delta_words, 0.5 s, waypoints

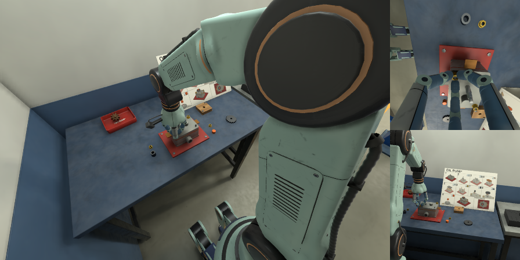R -80 460 379, 0 100 3, -14 -3 99, 10, tips 0 -13 146, 11 6 146, -12 7 146. Camera 554, 0 76 65, 100 0 0

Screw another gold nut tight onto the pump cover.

R right 0 cw 62 tipleft 2 close 10t500514493i480490488m518489488
